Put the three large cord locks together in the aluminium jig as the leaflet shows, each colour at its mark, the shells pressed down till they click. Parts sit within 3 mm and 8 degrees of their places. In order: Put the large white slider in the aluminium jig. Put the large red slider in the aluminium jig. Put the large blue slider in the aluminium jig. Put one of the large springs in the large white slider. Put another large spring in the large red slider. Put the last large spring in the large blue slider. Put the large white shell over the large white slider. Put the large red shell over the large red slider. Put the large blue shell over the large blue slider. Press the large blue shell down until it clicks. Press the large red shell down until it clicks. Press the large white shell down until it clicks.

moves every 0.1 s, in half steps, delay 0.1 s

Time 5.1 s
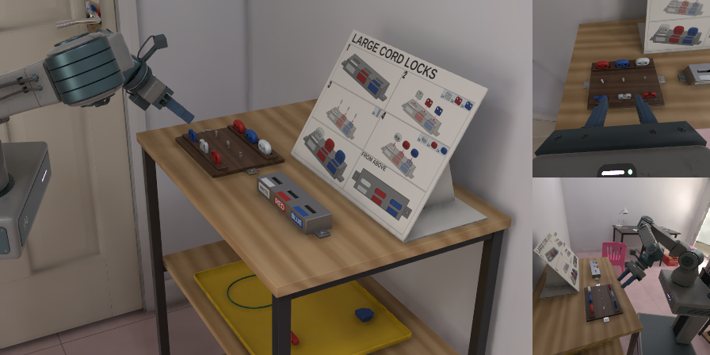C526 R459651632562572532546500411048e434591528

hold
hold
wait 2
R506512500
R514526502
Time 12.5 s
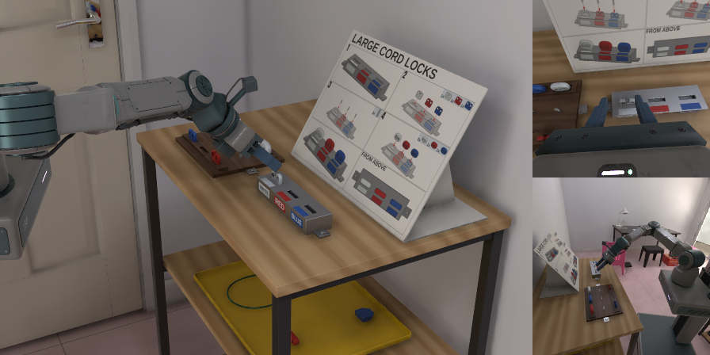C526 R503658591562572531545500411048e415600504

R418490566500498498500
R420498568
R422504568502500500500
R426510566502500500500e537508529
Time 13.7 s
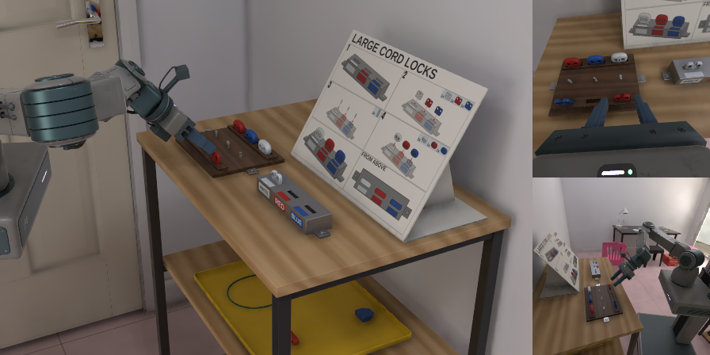C526 R471663618562571532545500411048e427601514

R506506502
R514516506
R520524510
R524526511500500498500
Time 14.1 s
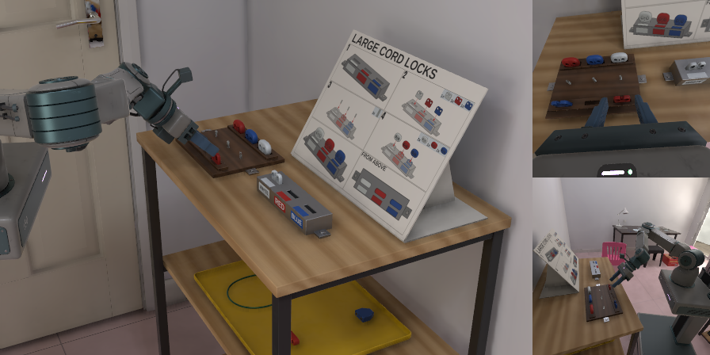C526 R473665619562571532545500411048e428603514

R520522510
R514516508
R506508504
hold
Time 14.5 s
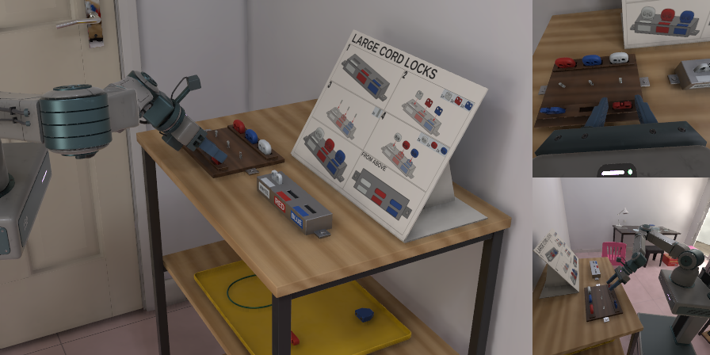C526 R476669621563571532545500411048e431606517

hold
R500500500500500500460
R500500500500500500460
R500500500500500500463
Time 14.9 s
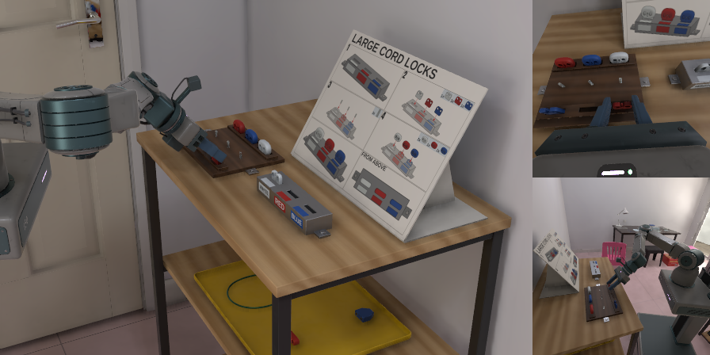C526 R476669621563571532545500411033e431607517

hold
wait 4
R500484500
R502466498e490476496
R510448488e478462487
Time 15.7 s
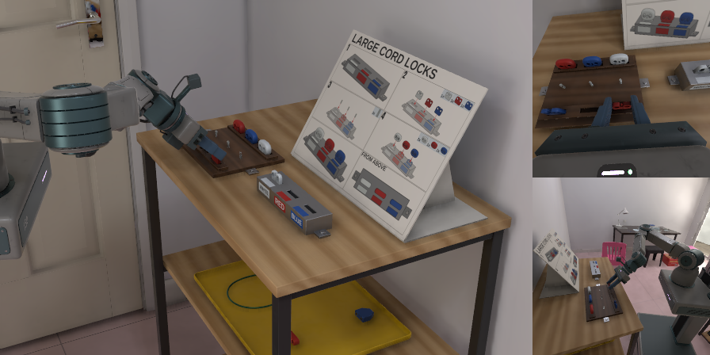C526 R476667621563571532545500411033e431606517

R523440473e465456477
R543450449e451462463
R560466429e445478455
R572484418500500502500e449492457
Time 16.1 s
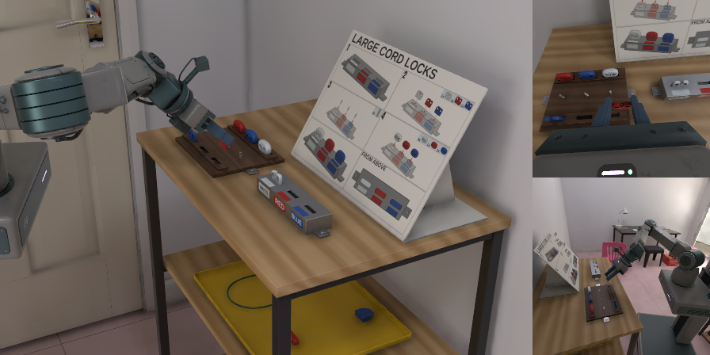C526 R483656613563571532545500411033e424598513

R574494414e457500463
R576500414e465504469
R576500414e473504477
R574504414e480506484
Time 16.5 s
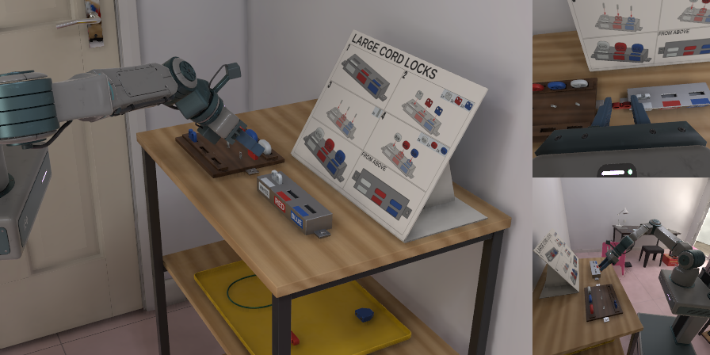C526 R499655595563571532545501411033e415597505

R570506418e486512486
R560514427e496520490
R549522443e502522494
R533528463e506526496
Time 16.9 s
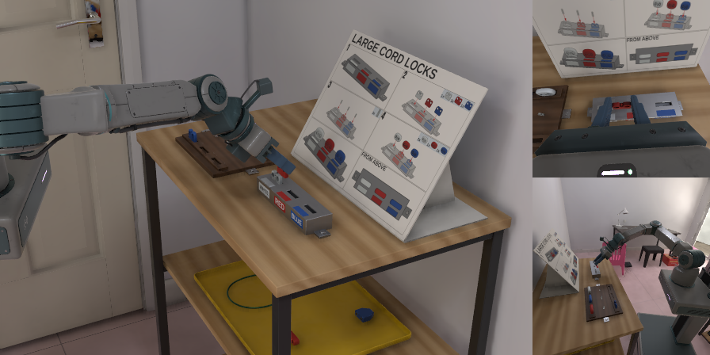C526 R513657579563571532545501411033e412599502

R516528482
R504518494
hold
hold
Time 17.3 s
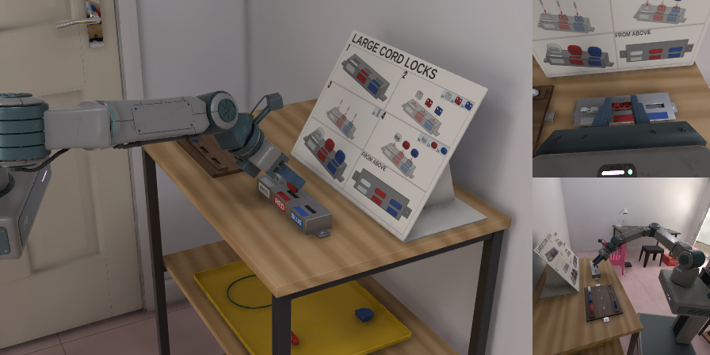C526 R516662575563571532545500411033e413604501

R500500500500500502500
hold
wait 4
R500502498
R502506498
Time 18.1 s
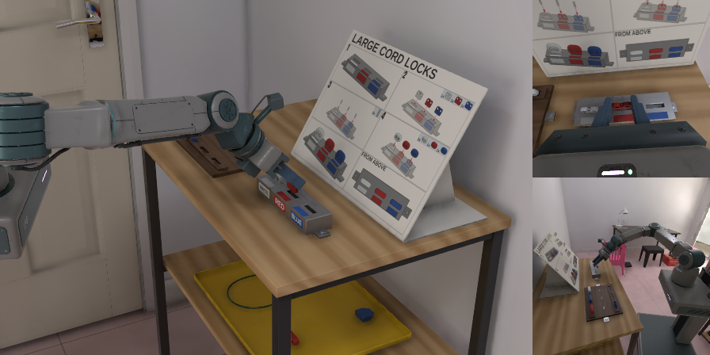C526 R516662575563571532545501411033e413603501

R502510500
R500510500
R498508500
R500508500
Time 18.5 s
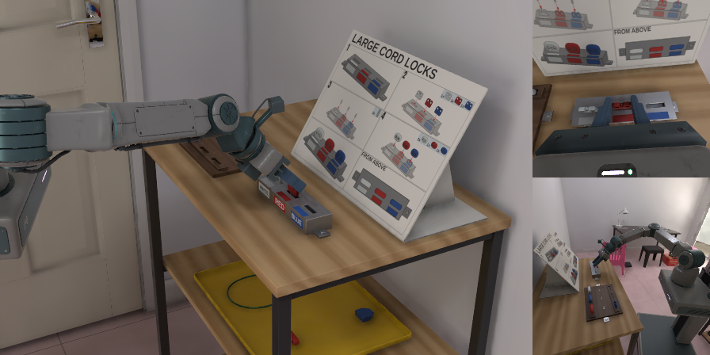C526 R516663575563571532545501411033e413604501

R500510500
R500510500
R500508500
R500506502
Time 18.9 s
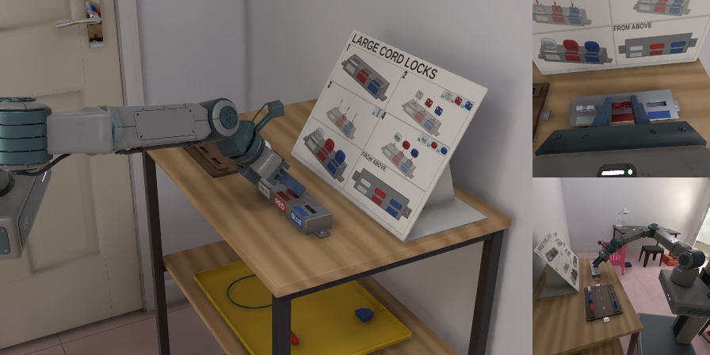C526 R516665575563571532545501411033e413605501

hold
hold
hold
R500500500500500500515
hold
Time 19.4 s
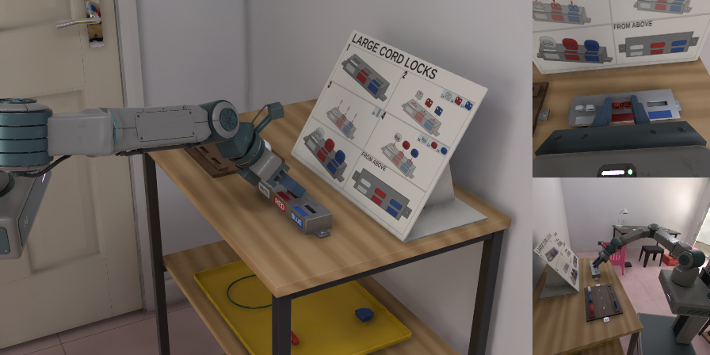C526 R516666575563571532545501411033e413606501

hold
hold
R500500500
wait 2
R494484498
R486468500
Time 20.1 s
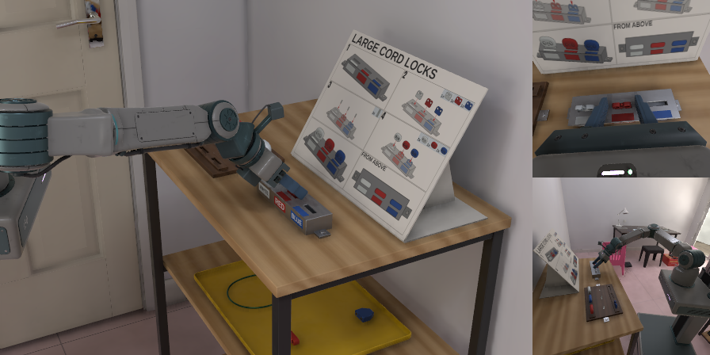C526 R516666575563571532545501411048e413606501

R470456511e482474496
R457456529
R445466551
R436480570500500498500e502476510
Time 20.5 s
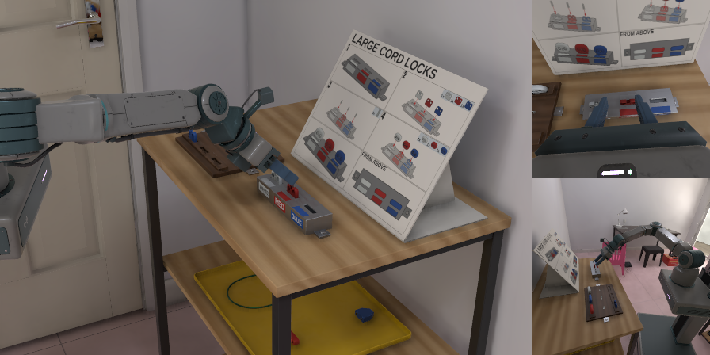C526 R510658577563571532545501411048e410600500

R432492582e514490514
R434496586e526498519
R434500586e533498525
R434500586e539498531
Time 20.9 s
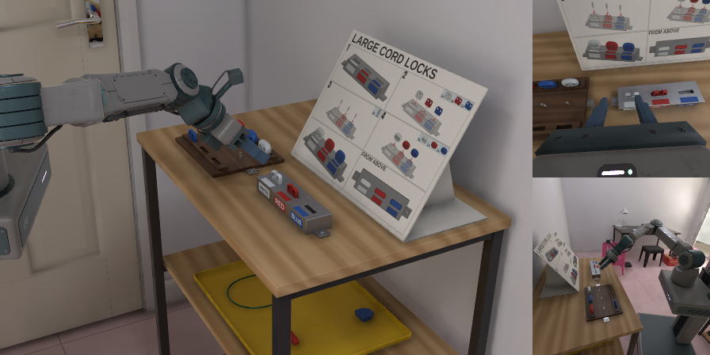C526 R497655594563571532545500411048e412597503

R434500586e545500537
R434500586500500498500
R434500586
R434500586
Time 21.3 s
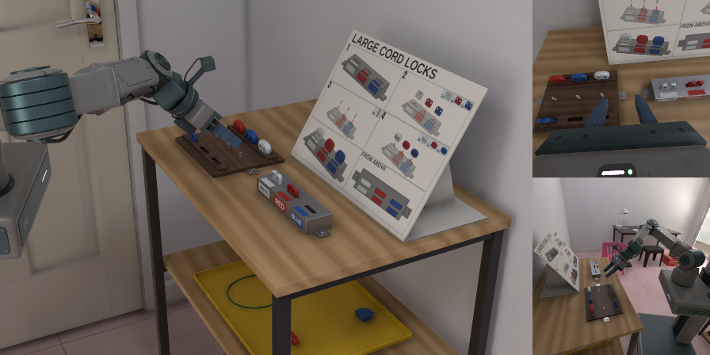C526 R483656612563570532545500411048e421597510

R434500586e560496572
R434502586502498500500e560502580
R436504584e558500587
R438508580e554494595
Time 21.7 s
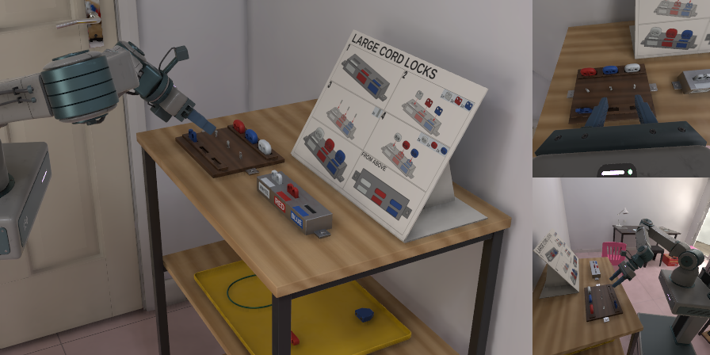C526 R468656630563570532545500411048e434596525

R446518569e548504591
R459524555e540516575
R473528533e527518553
R486526518
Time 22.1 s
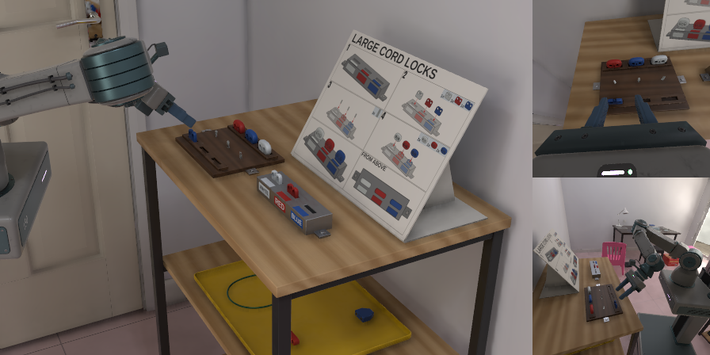C526 R457659645563570533546500411048e444597544

R496516506
hold
R500502500
hold
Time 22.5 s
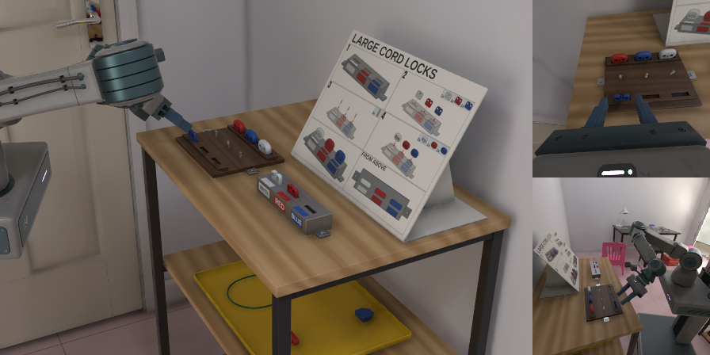C526 R456663647563570533546500411048e446599548

hold
hold
R506506502
R514514506
R520522510
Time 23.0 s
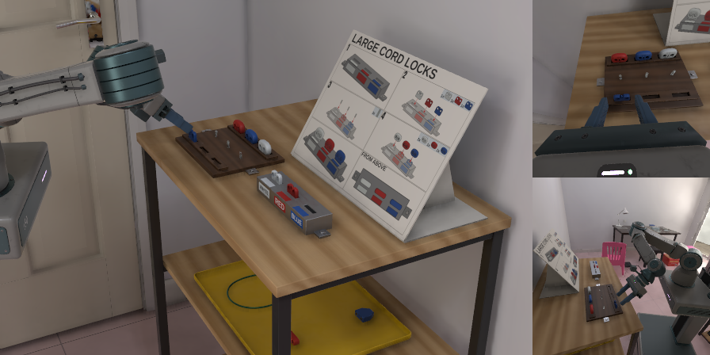C526 R456664647563570533546500411048e446599548

R522524513
R520522510
R514516506
R506508502
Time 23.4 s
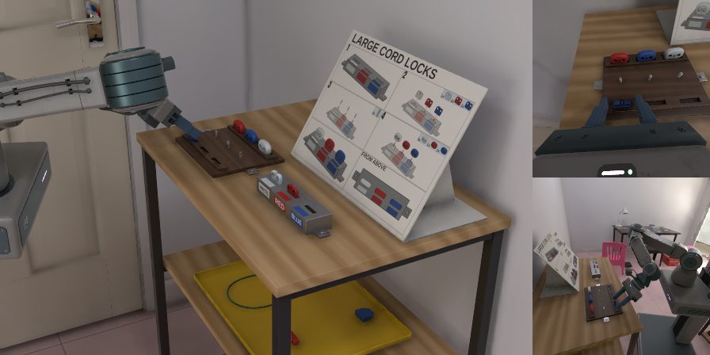C526 R461669650563570533546500411048e448602550

hold
hold
R500500500500500500460
R500500500500500500460
R500500500500500500460
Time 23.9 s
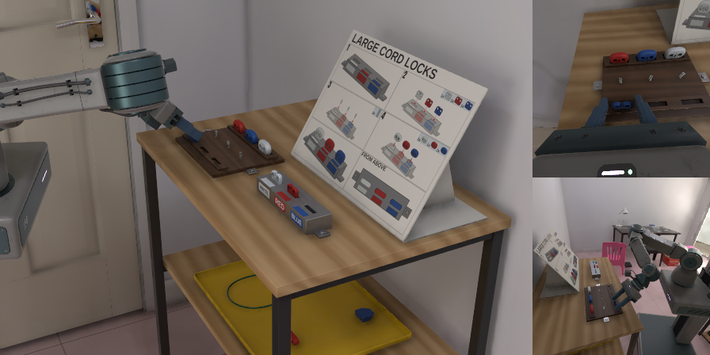C526 R461669650563570533546500411035e448603550

R500500500500500500490
R500500500500500500490
R500500500500500500490
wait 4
R500482500
R502464498e492482490
R508446486
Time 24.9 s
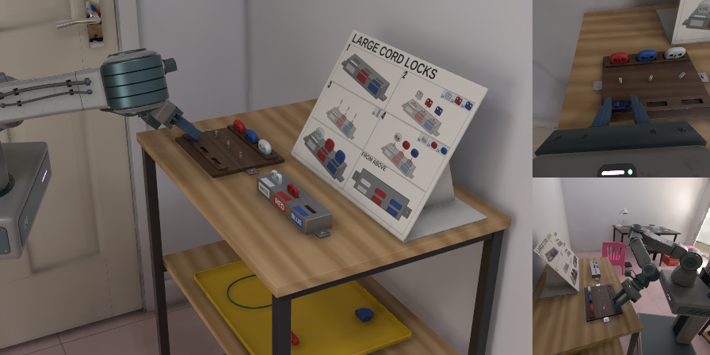C526 R461668650563570533546500411033e448602550

R521440471
R537448445
R552466423e448482407
R562484410e445502399
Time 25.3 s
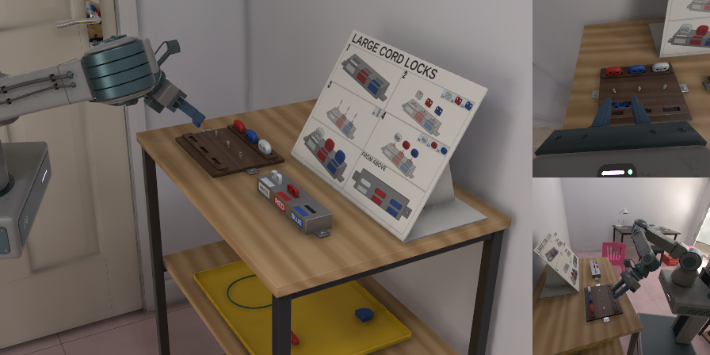C526 R465657644563570533546500411033e442595541

R566494406e442510405
R566500406500502500500e442510415
R564500404e440506425
R564500406e442506435
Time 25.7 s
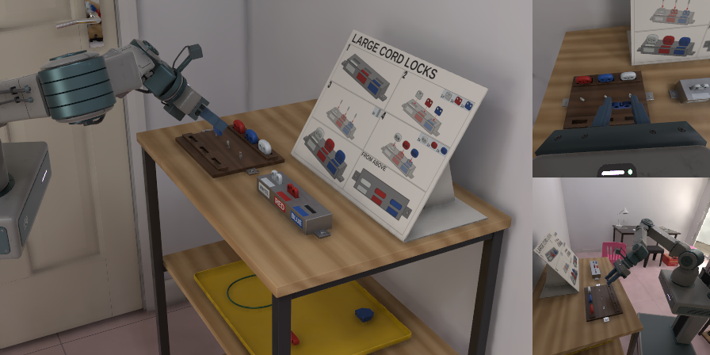C526 R479655625563570533545501411033e430596520

R564500406498500500500e445504443
R566502406e449504451
R566500406e453502459
R564500406e459502467
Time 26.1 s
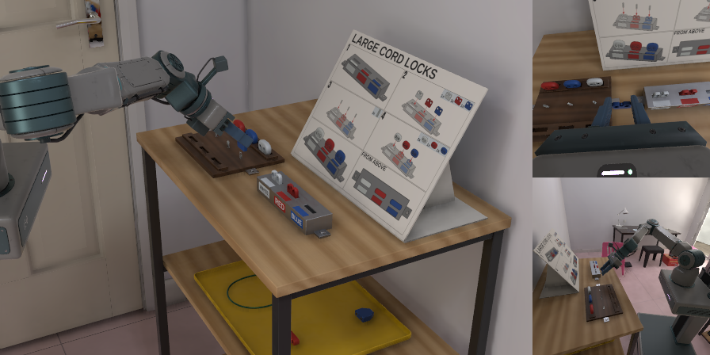C526 R493655605563570532545500411033e418597508

R564500406e465502473
R564500406e473504479
R566502406e480510484
R564502408500500502500e488518486
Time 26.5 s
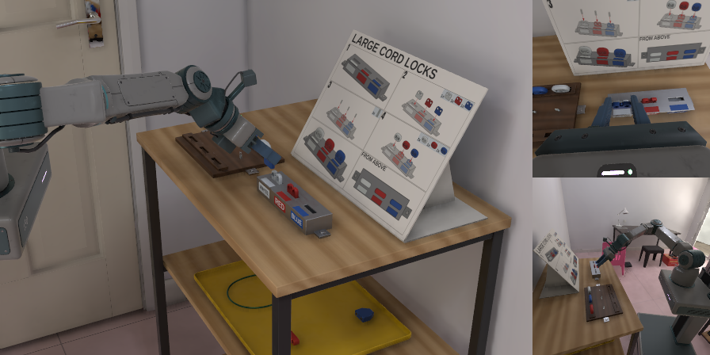C526 R506655584564570532545500411033e411597502

R562506412e496528488
R554514421e500532490
R544522435e504536492
R527528461
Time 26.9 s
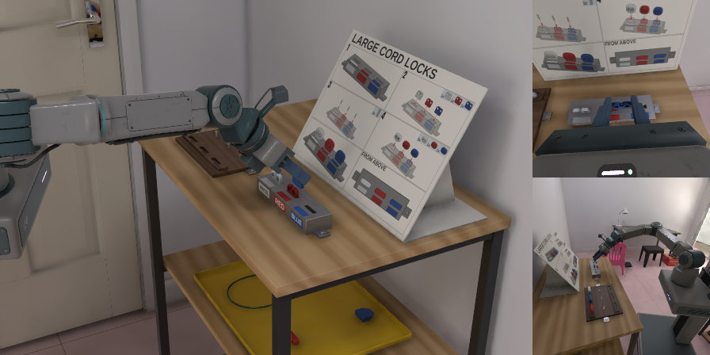C526 R519656566563570532545501411033e409602499

R512528480
R504518494
hold
R500500500
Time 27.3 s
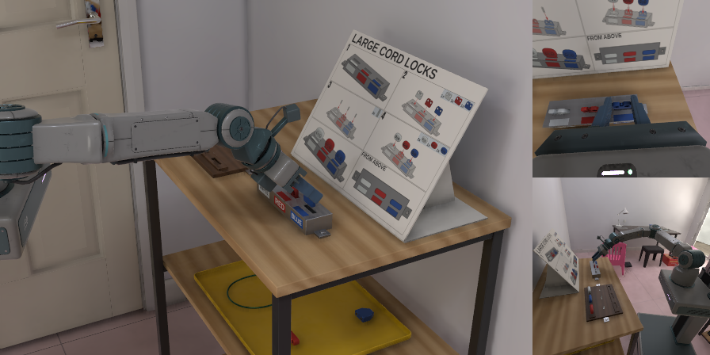C526 R523661560564570532545500411033e410607498

hold
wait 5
R502504500
R502506498
R502508498
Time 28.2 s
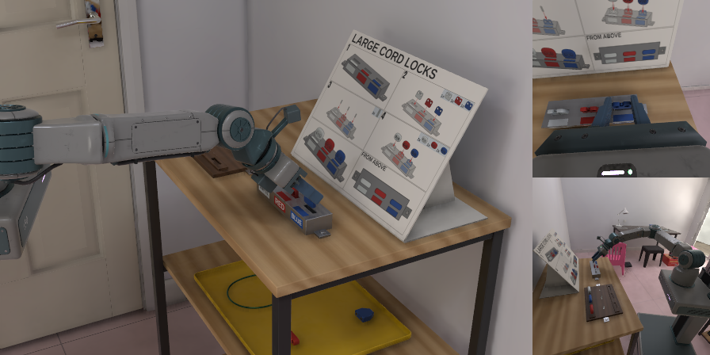C526 R523662560564570532545500411033e410607498

R500508498
R500510500
R500510500
R500508500
